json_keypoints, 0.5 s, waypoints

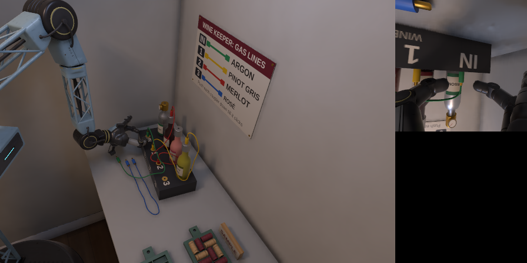R 527 529 95, 74 56 -37, -61 79 -2, 47, tips 0 -36 160, 30 124 157, 0 34 162, -30 122 160. Base. Camera 677 -432 942, 10 76 -64, 99 -3 12
{"arm": {"points": [438.3, 461.4, 139.3, 547.5, 502.7, 95.8, 506.5, 555.4, 94.3], "thumb": [0.0, -36.2, 160.4], "index": [30.3, 124.5, 157.2], "middle": [0.0, 33.9, 161.7], "ring": [-30.3, 121.5, 159.9]}, "base": [0.0, 0.0, 0.000]}

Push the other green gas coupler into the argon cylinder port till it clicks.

{"arm": {"points": [446.0, 437.9, 213.7, 532.9, 440.5, 120.6, 497.9, 518.3, 129.6], "thumb": [0.0, -46.6, 172.2], "index": [30.3, 124.4, 157.3], "middle": [0.0, 43.2, 173.7], "ring": [-30.3, 125.3, 157.0]}, "base": [0.2, 0.0, 0.000]}
